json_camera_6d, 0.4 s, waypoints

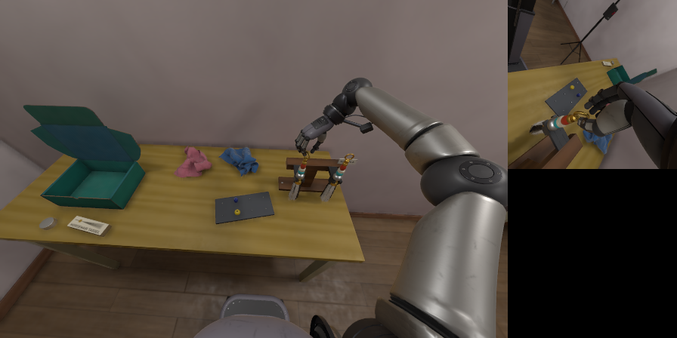R 178 -57 551, 0 65 76, -97 19 -16, 16, tips 12 25 104, 18 54 105, 3 54 105, -10 55 102. Base. Camera 694, 0 -65 -76
{"arm": {"position": [0.178, -0.057, 0.551], "rotation": [0.251, 0.733, -0.632, -0.968, 0.192, -0.161], "gripper": 0.016, "thumb": [0.012, 0.025, 0.104], "index": [0.018, 0.054, 0.105], "middle": [0.003, 0.054, 0.105], "ring": [-0.010, 0.055, 0.102]}, "base": [0.000, 0.000, 0.000]}

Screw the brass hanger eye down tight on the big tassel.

{"arm": {"position": [0.179, -0.056, 0.550], "rotation": [0.307, 0.721, -0.622, -0.952, 0.235, -0.197], "gripper": 0.016, "thumb": [0.012, 0.025, 0.104], "index": [0.018, 0.053, 0.105], "middle": [0.003, 0.054, 0.105], "ring": [-0.011, 0.055, 0.102]}, "base": [0.000, 0.000, 0.000]}
